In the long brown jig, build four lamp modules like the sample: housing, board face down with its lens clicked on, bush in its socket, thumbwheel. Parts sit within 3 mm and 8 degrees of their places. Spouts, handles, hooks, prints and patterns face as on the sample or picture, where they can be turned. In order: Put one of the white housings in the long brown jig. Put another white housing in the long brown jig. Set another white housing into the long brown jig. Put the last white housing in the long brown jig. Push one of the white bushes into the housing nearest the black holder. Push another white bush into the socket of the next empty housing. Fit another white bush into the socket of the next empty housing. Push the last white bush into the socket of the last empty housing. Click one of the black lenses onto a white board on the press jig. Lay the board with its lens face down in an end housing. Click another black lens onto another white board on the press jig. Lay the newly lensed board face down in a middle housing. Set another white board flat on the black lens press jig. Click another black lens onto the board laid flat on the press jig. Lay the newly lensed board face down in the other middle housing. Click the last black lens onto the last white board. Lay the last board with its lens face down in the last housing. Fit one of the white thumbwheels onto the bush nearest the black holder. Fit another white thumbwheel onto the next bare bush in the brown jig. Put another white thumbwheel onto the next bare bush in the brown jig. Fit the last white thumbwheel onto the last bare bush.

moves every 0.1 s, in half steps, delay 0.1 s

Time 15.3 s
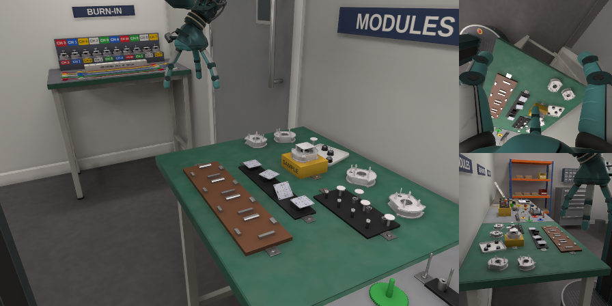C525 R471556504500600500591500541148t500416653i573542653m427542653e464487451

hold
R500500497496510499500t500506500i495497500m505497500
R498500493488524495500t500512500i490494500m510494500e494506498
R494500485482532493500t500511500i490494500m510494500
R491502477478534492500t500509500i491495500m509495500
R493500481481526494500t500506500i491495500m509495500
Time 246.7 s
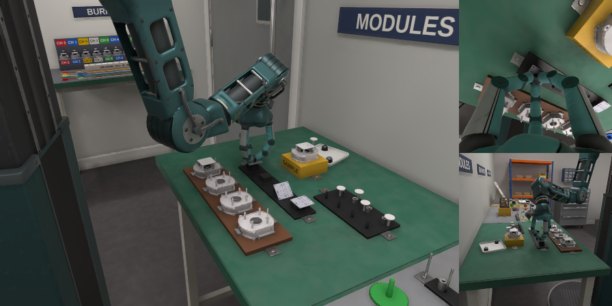C525 R512596453500600499546499411010t500487652i512507651m488507652e475550392

R499510502
R500504500
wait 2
Rt500517491i479488486m521488486
Rt500506497i492496496m508495496
Rt500499500i501500500m499500500
Rt500499500
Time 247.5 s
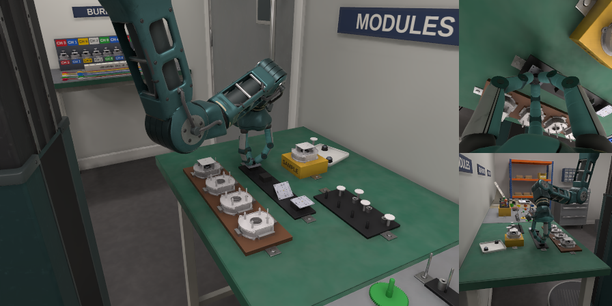C525 R512598454500600500545500411013t500486652i513508652m487507652e474550392

Rt500499500i501501500m499501500
Rt500498500i501501500m499501500
Rt500497499i502501499m498501499
hold
Ri501501500m498501500
Rt500499501
R500498500t500499501i501501501
R500490500t500499501m499501501
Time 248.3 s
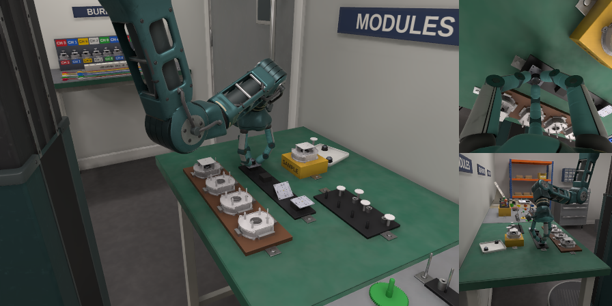C525 R512598454500600500545500411020t500482651i516509651m484509652e474550392

R500480500t500499500
R500476500t500499500
R500476500
hold
R500494500
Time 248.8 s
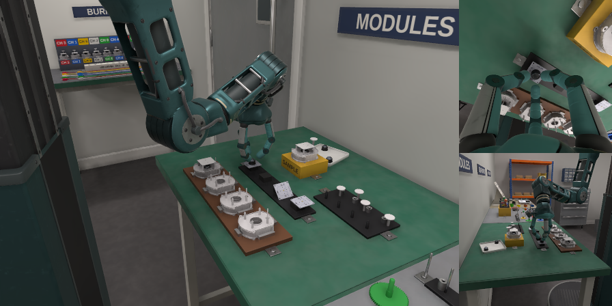C525 R512594454500600500545500411022t500480652i517510652m483510653e475550392

hold
hold
Rt500509500i508505500m493504499
Rt500519492
Rt500525485i508505500m492504500
Rt500523483i510506501m490506501
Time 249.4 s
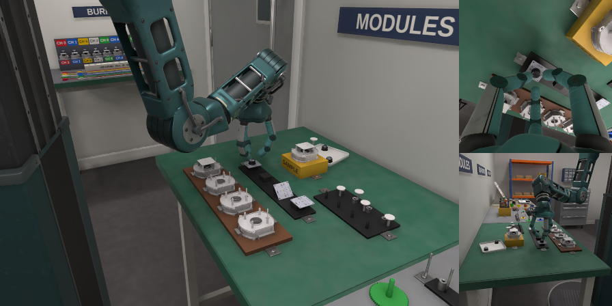C525 R512593454500600500545500411024t500489651i522513652m479512652e475550392

Rt500520480i508505500
Rt500517482m494504500
Rt500514484
Rt500511481
Rt500506490
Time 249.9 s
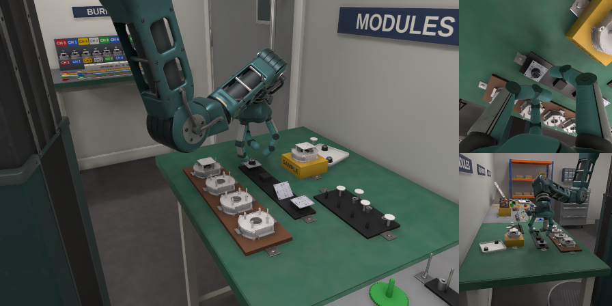C525 R512593454500600500545500411047t500523622i532518652m469518652e475550392

Rt500502494
Rt500500496
Rt500500497
R500500500498500499500t500499501
R498504504493502497500t500499500
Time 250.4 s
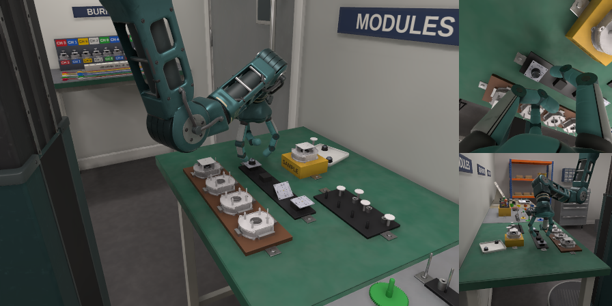C525 R512593454500600500545500411051t500528608i532518652m468518652e475550392

R496508509484502492500t500499500
R494516517468502484500
R491522523454502480500t500500499
R489526528448504475500t500500498
R487528527446504474500t500501498
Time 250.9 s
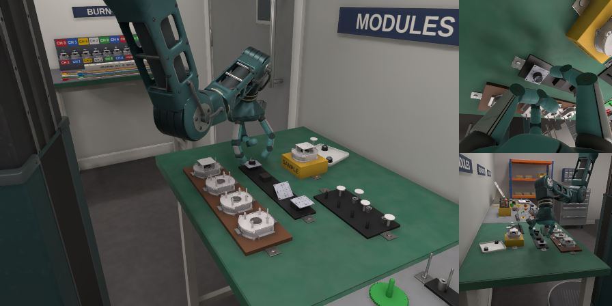C525 R511596456510597478543476413051t500527608i532518652m468518652e477548400

R490526522449502476500t500501498
R493524514458502478500t500501498
R497522507468500483500
R498518504477500489500t500500498
R500514500486500493500t500500499
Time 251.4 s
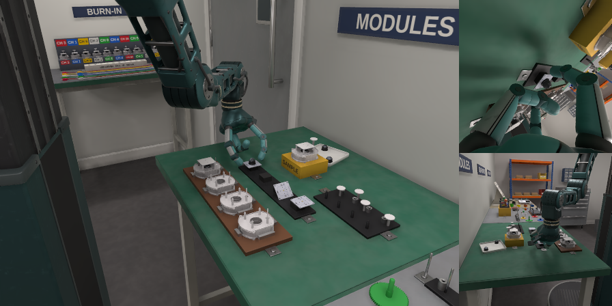C525 R509603460528574439531433433051t500529605i532518652m468518652e477540421

R500508500491500496500t500501501
Rt500501502
R500502500t500501502
R499502497
hold
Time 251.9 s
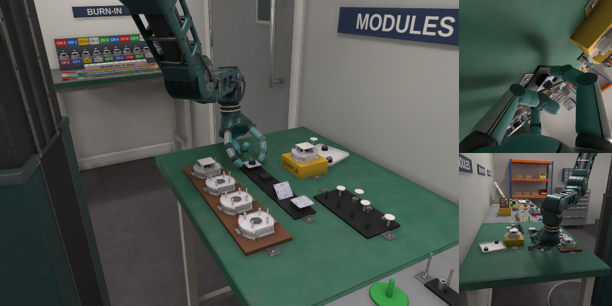C525 R509604460530569434529428437052t500530606i532518652m468518652e477537426

Ri498499501m502499501
Rt500499500
hold
Rt500499500i498499500m503498500
Rt500501500i497498500m503498500
Rt500501500m503498500
Ri497498500m503498500
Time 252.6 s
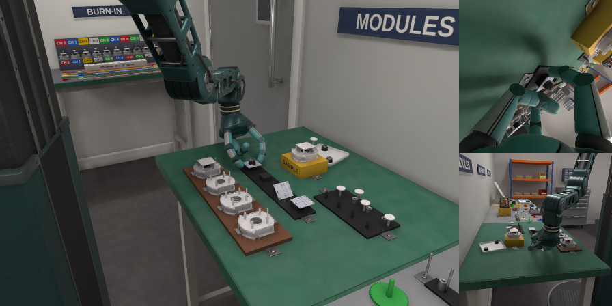C525 R509604460530569434529428437047t500529607i529517653m472516653e477537425

Rt500500499i497498499m503498499
Rm504498499
Ri497498500m504498499
Rt500500501i497498500
Rm504498499
Ri496498499
hold
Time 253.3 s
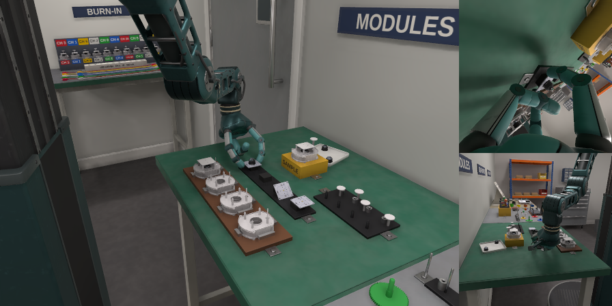C525 R509604460530569434529428437044t500530606i527516653m474515653e477537425

R500494500505500503500m504498499
R500488500514500507500
R500480500529500514500
R500472500540500519500
R501468498551500522500
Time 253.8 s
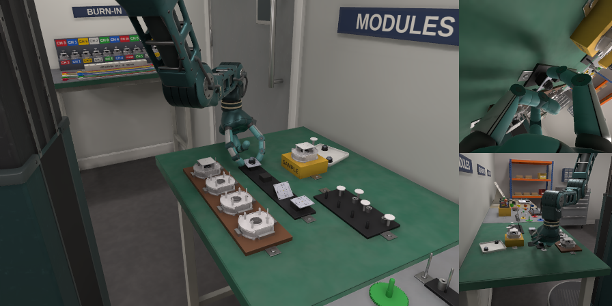C525 R509602461526578442532437430044t500530607i527516653m475515653e477541419

R501470498557500525500
R502472496558500528500
R503474495558500528500
R504480491560500528500
R505484489560500528500
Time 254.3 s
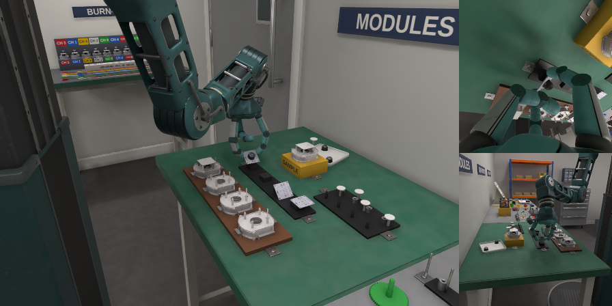C525 R509595461505599488542487410044t500530607i527516653m475515653e476549399

R506486487560500528500
R506488487560500528500
R507492486560500528500
R508496484560502528500
R509500480560500528500
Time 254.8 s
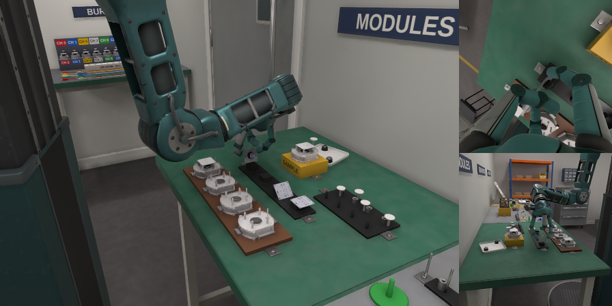C525 R509591459480589542537546419044t500530607i527516653m475515653e472551385

R509502480559500526500
R511502481551500522500
R509506482542500520500
R507506486527500513500
R504506491513500506500
